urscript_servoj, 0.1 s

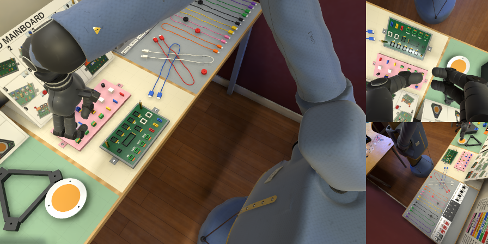R joints 143 0 -117 91 -63 53 71, 674 171 953, -1 0 -100, -33 94 0, 17, tips 0 -20 158, 15 19 160, -15 19 160. Torso joints 321. Base. Camera 233 352 1618, 27 -44 -85, -83 -56 3
servoj([2.5013, 0.0080, -2.0470, 1.5878, -1.0911, 0.9260, 1.2375])
rq_move(226)
set_thumb([0.000, -0.020, 0.158])
set_index([0.015, 0.019, 0.160])
set_middle([-0.015, 0.019, 0.160])
set_torso([0.321])
set_base([0.000, 0.000, 0.0000])

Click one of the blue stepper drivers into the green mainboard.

servoj([2.4768, 0.0061, -2.0851, 1.6573, -0.9797, 0.8558, 0.9926])
rq_move(236)
set_thumb([0.000, -0.016, 0.156])
set_index([0.015, 0.016, 0.159])
set_middle([-0.015, 0.016, 0.159])
